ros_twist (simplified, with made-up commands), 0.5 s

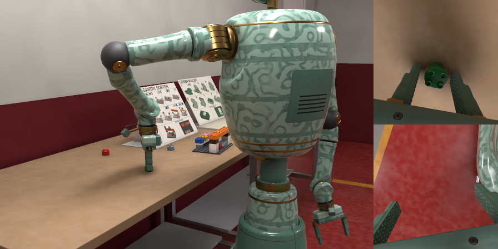R -33 -310 538, -26 -14 -96, 30 93 -21, 110. L 243 389 880, -1 0 -100, 95 -30 -1, 45. Base. Camera -1037 937 1301, 86 -48 -19, -49 -87 -1

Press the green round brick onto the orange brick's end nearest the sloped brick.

right_twist: {linear: {x: 0.000, y: 0.000, z: 0.000}, angular: {x: 0.00, y: 0.00, z: 0.00}}
right_gripper: {position: 0.110}
left_twist: {linear: {x: 0.001, y: 0.000, z: -0.002}, angular: {x: 0.00, y: 0.00, z: -0.02}}
left_gripper: {position: 0.018}
cmd_vel: {linear: {x: 0.000, y: 0.000}, angular: {z: 0.000}}
